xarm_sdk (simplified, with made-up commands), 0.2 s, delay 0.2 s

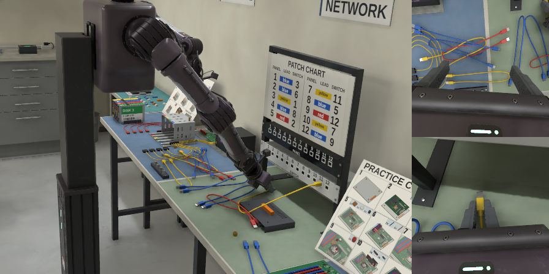R 619 -82 16, 69 17 -70, 23 -97 0, 13. L 445 198 258, 25 -5 -97, -18 -98 0, 110. Base. Camera -387 -1567 805, 41 85 -31, 91 -42 4
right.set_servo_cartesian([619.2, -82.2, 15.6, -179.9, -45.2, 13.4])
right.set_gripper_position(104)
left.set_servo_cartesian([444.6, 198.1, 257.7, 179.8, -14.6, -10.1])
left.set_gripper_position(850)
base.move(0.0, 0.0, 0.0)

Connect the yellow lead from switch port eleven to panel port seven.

right.set_servo_cartesian([617.7, -82.4, 27.4, -179.9, -45.0, 13.3])
right.set_gripper_position(0)
left.set_servo_cartesian([444.6, 198.3, 257.7, 179.9, -14.6, -10.2])
base.move(0.1, 0.2, 0.0)
